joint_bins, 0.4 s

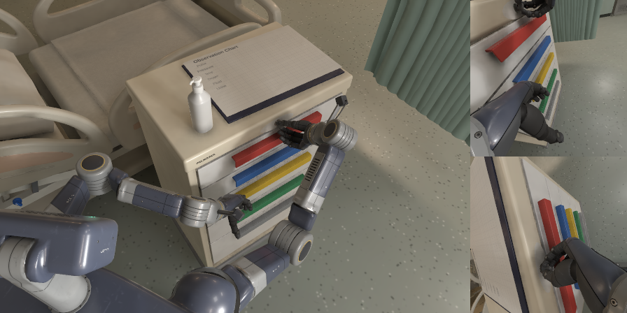R joints 33 71 -12 55 56 -96 91, 675 -303 385, 39 90 -18, 40 -34 -85, 5, tips 12 37 124, 22 53 123, 4 63 125, -13 53 122, -28 55 109. L joints -9 81 -91 88 43 -70 103, 414 -223 208, -8 -36 -93, -99 16 2, 84, tips 14 3 125, 21 -96 125, 4 -97 125, -12 -97 122, -28 -97 106. Torso joints 436. Camera -81 -311 1165, 61 13 -78, 19 -98 -2

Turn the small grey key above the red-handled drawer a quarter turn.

128 128 128 127 128 128 128 82 130 119 128 129 143 129 128 137 128 128 139 128 128 139 128 128 128 128 127 128 128 128 224 128 128 128 128 128 128 128 128 128 128 128 128 128 128 128 128
